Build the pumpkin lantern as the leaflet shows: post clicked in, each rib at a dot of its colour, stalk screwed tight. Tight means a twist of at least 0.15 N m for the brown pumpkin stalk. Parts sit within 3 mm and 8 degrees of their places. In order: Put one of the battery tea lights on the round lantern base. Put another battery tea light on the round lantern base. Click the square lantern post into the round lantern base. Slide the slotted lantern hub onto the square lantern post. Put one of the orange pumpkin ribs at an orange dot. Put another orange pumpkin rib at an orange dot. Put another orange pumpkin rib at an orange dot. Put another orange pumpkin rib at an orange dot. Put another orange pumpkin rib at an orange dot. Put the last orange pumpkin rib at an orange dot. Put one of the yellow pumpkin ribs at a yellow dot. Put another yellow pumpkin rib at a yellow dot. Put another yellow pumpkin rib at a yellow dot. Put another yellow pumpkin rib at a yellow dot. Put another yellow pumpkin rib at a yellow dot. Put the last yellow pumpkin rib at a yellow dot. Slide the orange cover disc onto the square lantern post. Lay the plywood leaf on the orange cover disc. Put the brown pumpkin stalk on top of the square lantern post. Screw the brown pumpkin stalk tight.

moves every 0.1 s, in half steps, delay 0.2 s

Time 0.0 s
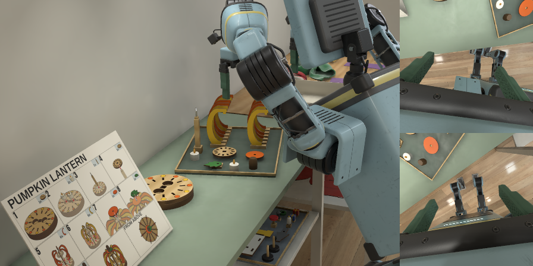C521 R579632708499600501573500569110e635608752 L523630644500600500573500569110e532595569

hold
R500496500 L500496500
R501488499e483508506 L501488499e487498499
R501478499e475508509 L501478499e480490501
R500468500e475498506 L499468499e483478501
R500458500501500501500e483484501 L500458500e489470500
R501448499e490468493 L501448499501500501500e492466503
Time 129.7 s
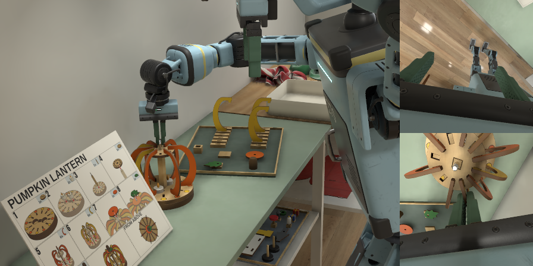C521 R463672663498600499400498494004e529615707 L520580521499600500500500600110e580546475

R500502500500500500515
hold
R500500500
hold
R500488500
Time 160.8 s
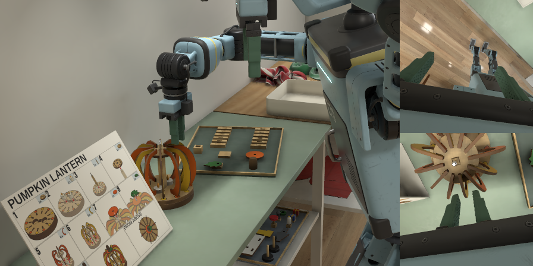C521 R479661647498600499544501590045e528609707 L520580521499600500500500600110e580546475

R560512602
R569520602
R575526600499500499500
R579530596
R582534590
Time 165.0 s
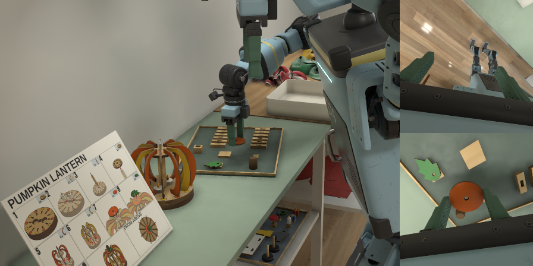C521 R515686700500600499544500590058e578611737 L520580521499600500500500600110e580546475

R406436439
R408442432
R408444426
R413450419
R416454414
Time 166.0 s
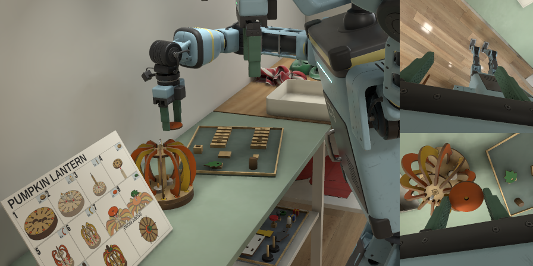C521 R469657659501600500544500590058e528606706 L520580521499600500500500600110e580545475

R485522471
R494522490
R499512499
hold
hold
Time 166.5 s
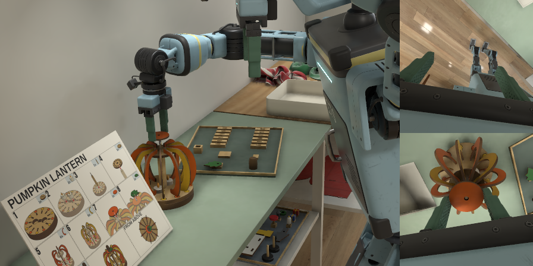C521 R464661648500600500544500590058e523607699 L520580521499600500500500600110e580545475

hold
R503504500
R506506500
R504508502
R501510501
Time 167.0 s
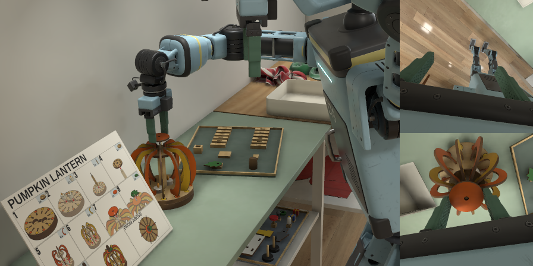C521 R464662648500600500544500590058e523608699 L520580521499600500500500600110e580546475

R500512500
R500510500
R500510500
R500510500
R500510500
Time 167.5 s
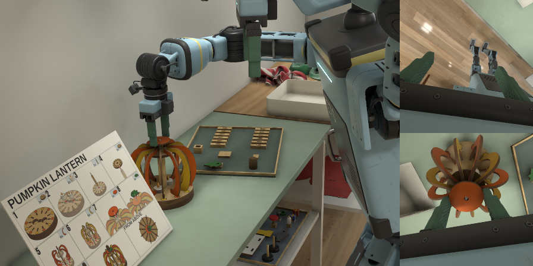C521 R465664648500600500544500590058e523609700 L520580521499600500500500600110e580545475

R500510500
R500512500
R500510500
R500506500
hold
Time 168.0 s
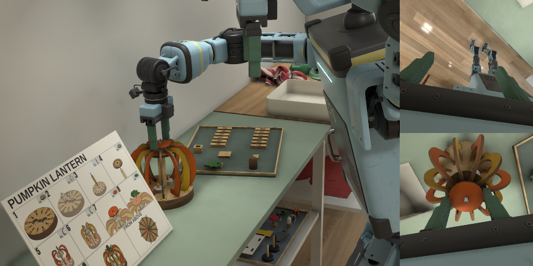C521 R464667648500600500544500590058e523610699 L520580521499600500500500600110e580546475

hold
R500502500500500500511
hold
hold
hold
R500488500
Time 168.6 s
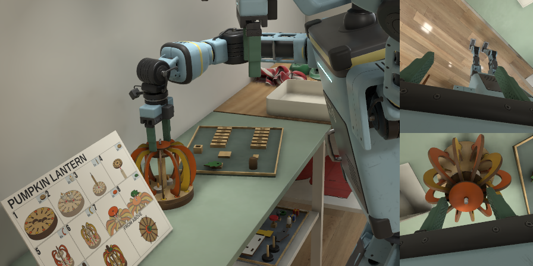C521 R465667648500600500544500590069e523610699 L520580521499600500500500600110e580545475

R500468500
R510454505500508500500
R529458515501520499500
R549472529501538499500
R565490544500554500500
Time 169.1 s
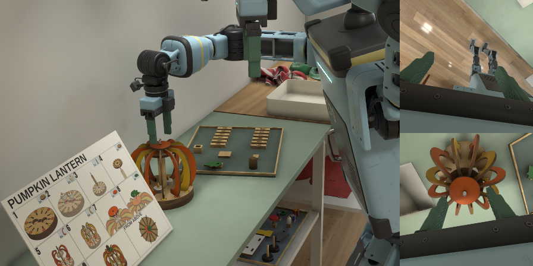C521 R467659650500600500550500586069e525607702 L520580521499600500500500600110e580545475

R572508554500566500500
R567518558501574499500
R560526556501578499500e559504555
R552530556501580499500e559504549
R547534557501582499500e558508545
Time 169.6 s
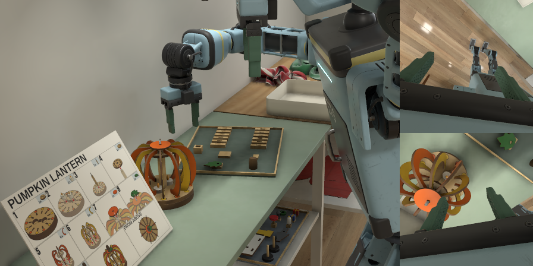C521 R484662664500600500591500541069e540608719 L520580521499600500500500600110e580545475

R544540559501582499500
R542546559500580500500
R536546559500578500500
R533552559501576499500
R528558558501572499500
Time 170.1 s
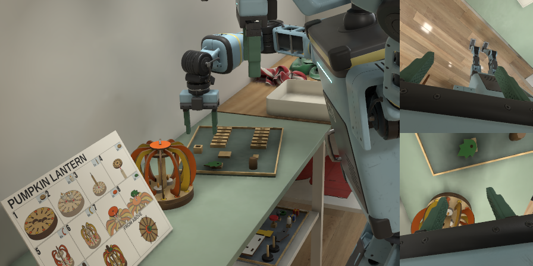C521 R496674681500600499592499461069e556611729 L521580521499600500500500600110e580546475

R522560552503562500500
R516558542501548501500
R510550529500530500500
R505542514500516500500
R501528504
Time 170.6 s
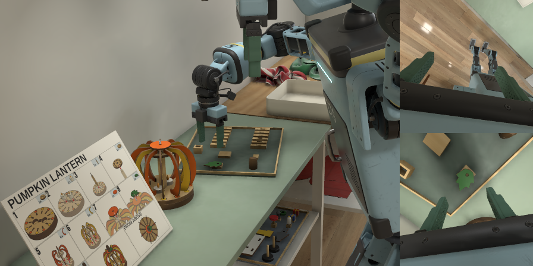C521 R501689693501600499566499425069e564615733 L520580521499600500500500600110e580546475

R500512500
hold
hold
R499516499
R500534497
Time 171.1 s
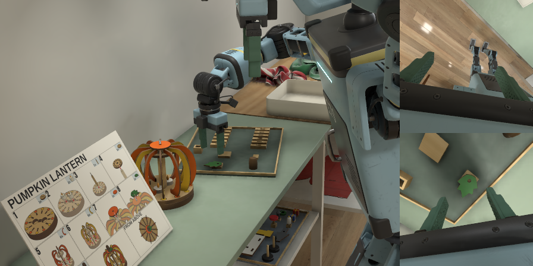C521 R501692693500600499565499424069e564616733 L520580521499600500500500600110e580546475

R501546499e486508493
R501548499
R500538500501500501500
R501528501
R500514500
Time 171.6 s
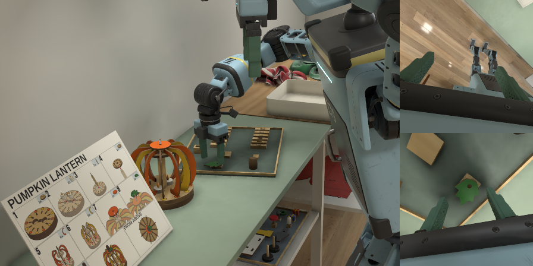C521 R501703693500600500565500424069e562618732 L520580521499600500500500600110e580546475

hold
hold
R500500500500500500460
R500500500500500500460
R500500500500500500460
R500500500500500500460
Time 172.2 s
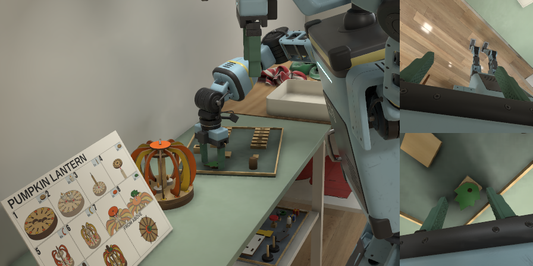C521 R501704693500600500565500424058e561619731 L520580521499600500500500600110e580546475

R500500500500500500490
R500500500500500500490
R500496500500500500490
R499478499500506500500
R498454494500514500500
R490434482500534500500
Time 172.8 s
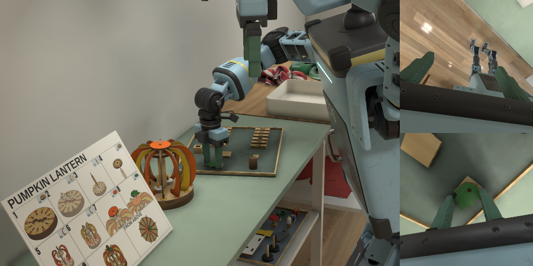C521 R501702692500600500564500423045e562618732 L520580521499600500500500600110e580546475

R483424472501552499500
R478422463501566499500
R474426459500574500500
R472434456500578500500e464484484
R469438456500580500500e457482479
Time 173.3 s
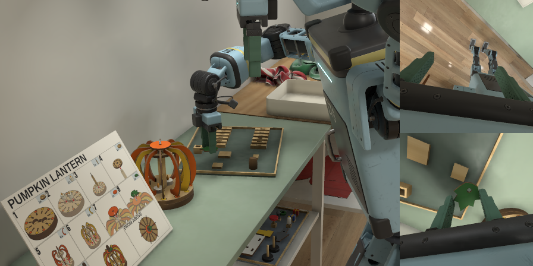C521 R497683685500600500519500402045e558615731 L520580521499600500500500600110e580546475

R466442453501582499500
R463448452501584499500
R459450454500582500500
R456454451500582500500
R451458447501582501500
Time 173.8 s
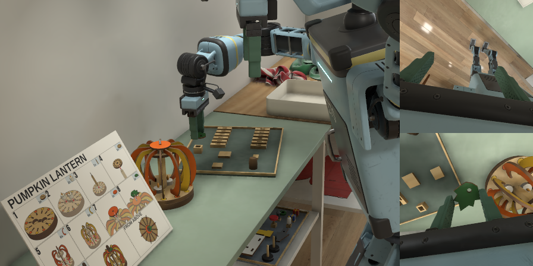C521 R487667672500600500446500416045e546611724 L520580521499600500500500600110e580545475

R447460446501578501500e442482452
R442466447500572500500e442480447
R440476447500564500500
R442488452500550500500
R451502463500534500500
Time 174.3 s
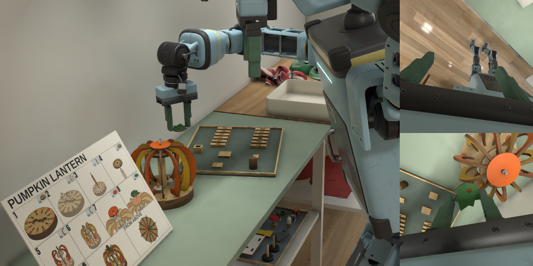C521 R475658659500600499406500465045e531607710 L520580521499600500500500600110e580546475

R467514478501518501500
R485522489
R496516498
R500506500
hold
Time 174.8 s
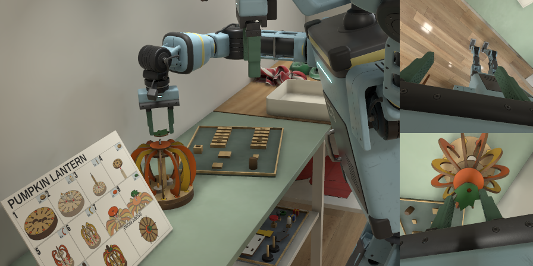C521 R466660652500600500401500486045e525609702 L520580521499600500500500600110e580546475

hold
R500506500499498501500
R501510501497496503500
R501512501497498503500
R500512500
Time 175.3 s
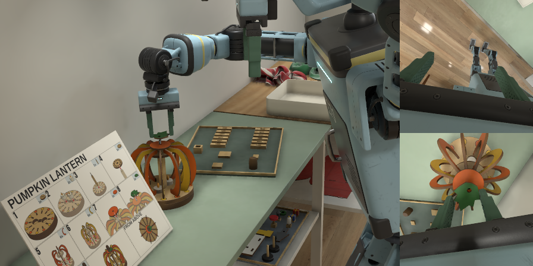C521 R466661652499600499401499485045e526609703 L520580521499600500500500600110e580546475

R500510500
R500510500
R500510500
R500510500
R500510500
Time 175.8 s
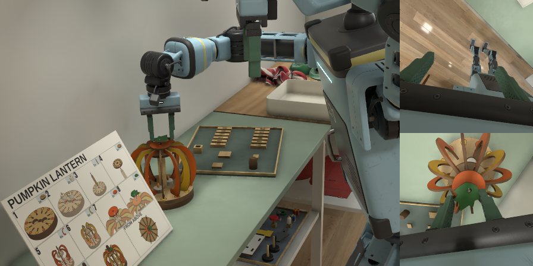C521 R466665652498600498401498485045e526611704 L520580521499600500500500600110e580546475

R500510500
R500506500
hold
hold
R500502500500500500514
hold
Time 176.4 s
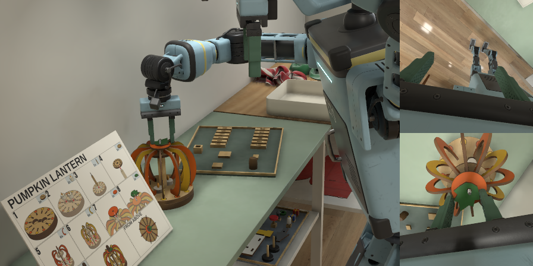C521 R466666652498600498401498485045e526611704 L520580521499600500500500600110e580546475

hold
hold
R499490501
R499470501
R500458500
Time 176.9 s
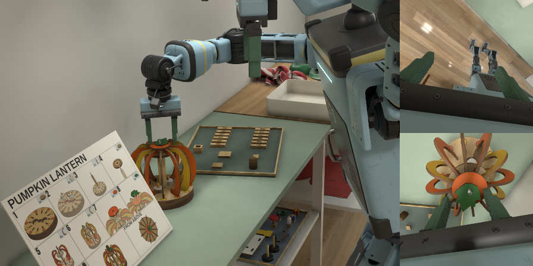C521 R466666652498600498401498485059e526611704 L520580521499600500500500600110e580546475

R500462500
R500474500
R500488500
hold
hold
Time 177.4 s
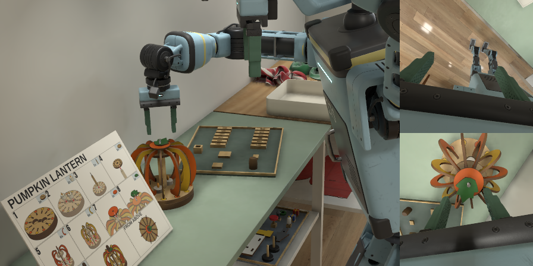C521 R466658652498600498401498485059e526608704 L520580521499600500500500600110e580546475

R512496508500488500483
R526494517500474500500
R542502527500454500500
R553512533500436500500
R557518535501424501500
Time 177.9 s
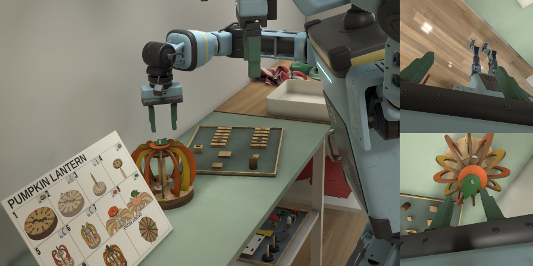C521 R469657654498600498404498471042e530608708 L520580521499600500500500600110e580546475

R553518533501420501500e543500542
R551518530501418499500
R548516527501418499500
R545520524500418500500
R542518524500418500500
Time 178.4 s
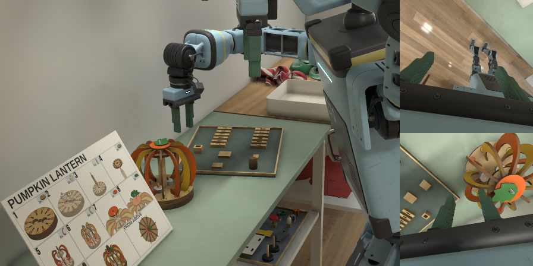C521 R485662664499600499454498411042e541609720 L520580521499600500500500600110e580545475

R542518524500418500500
R541520522500416500500
R540520521500416500500e535498522
R540520521501416499500
R540518521500416500500
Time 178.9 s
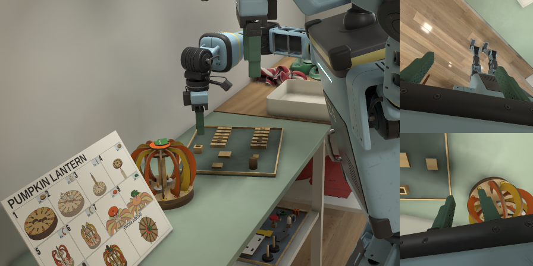C521 R495667670499600499522499402042e551611727 L520580521499600500500500600110e580545475

R541520520500418500500
R540520521500418500500
R540520521500416500500
R541522520500416500500
R541522520500416500500
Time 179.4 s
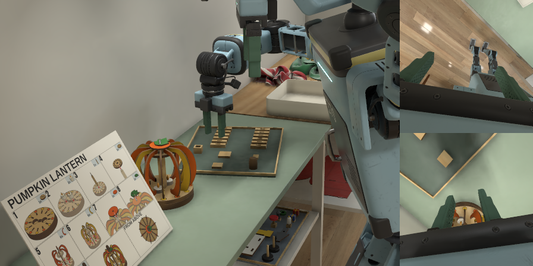C521 R506672676499600499584501446042e562612732 L520580521499600500500500600110e580545475

R544524520500416500500
R544526520500416500500
R545528521500416497500
R548530521500418497500
R551534522500420500500
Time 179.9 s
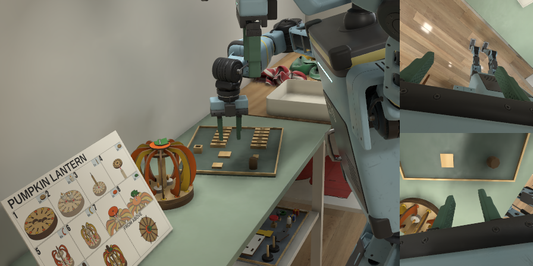C521 R519680682499600500596501529042e573612736 L520580521499600500500500600110e580545475

R551534522500424500500
R547534520499436499500
R540532515499452499500
R524530509500470500500
R510528505500486500500
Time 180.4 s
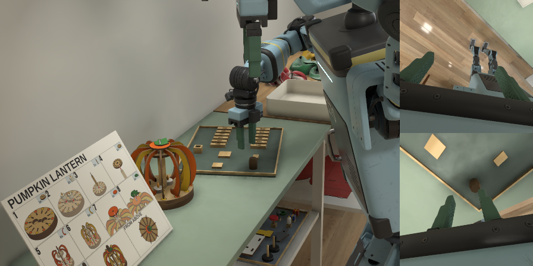C521 R531689687500600500560500580042e585611738 L521580521499600500500500600110e580545475

R504516502
hold
R500500500
hold
R500504500
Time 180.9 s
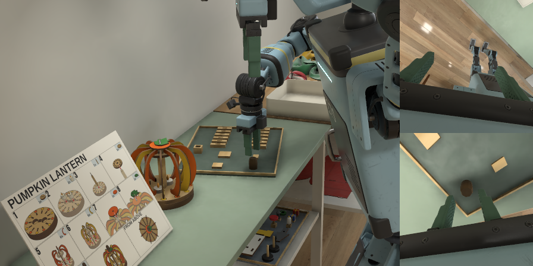C521 R533693688500600500555500584042e585611739 L520580521499600500500500600110e580545475

R500514500
R500528500
R499536501
R501540501
R500532500
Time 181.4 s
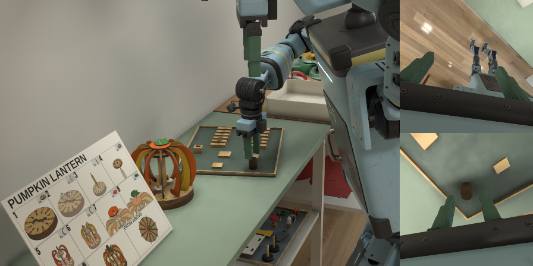C521 R533699688500600500555500583042e583613738 L520580521499600500500500600110e580545475

R500522500
hold
hold
R501500499
hold
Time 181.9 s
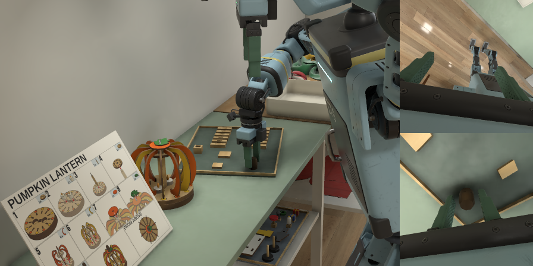C521 R532703688500600500555500583042e582614738 L520580521499600500500500600110e580545475

R500500500500500500460
R500500500500500500460
R500500500500500500460
R500500500500500500473
R500498500
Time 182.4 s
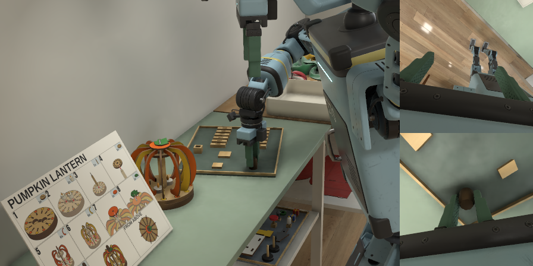C521 R533703688500600500555500583025e582614738 L520580521499600500500500600110e580545475

R494482500
R483464496500498500500
R460448490500488500500
R439438485501478499500
R425434478500470500500
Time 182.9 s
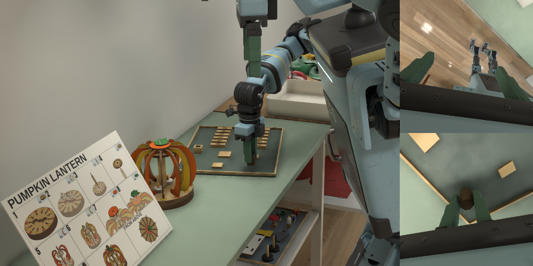C521 R529696687500600500552500585025e581613738 L521580521499600500500500600110e580545475

R419434475500466500500
R418436471500460500500
R420438467500456500500
R420440464500454500500e424492471
R420442461500454500500e424488466
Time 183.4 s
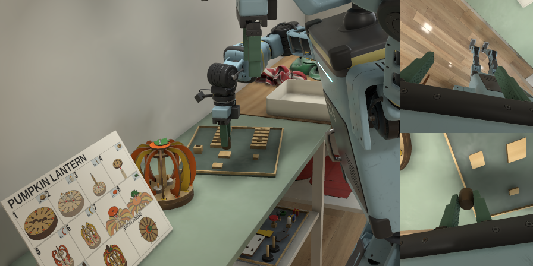C521 R506677679500600500516500599025e564614733 L520580521499600500500500600110e580545475

R420446458500454500500e425488460
R421448455500454500500
R422452454500454500500
R421452450499456501500
R421456444500458503500
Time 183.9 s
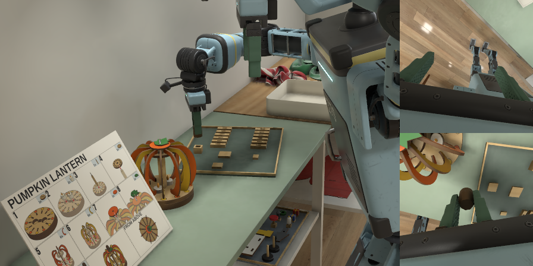C521 R487664668501600501477500597025e543611721 L520580521499600500500500600110e580545475

R423460440501462501500
R430468442500470500500
R440478447500476500500
R456490459500484503500
R471504470500490503500
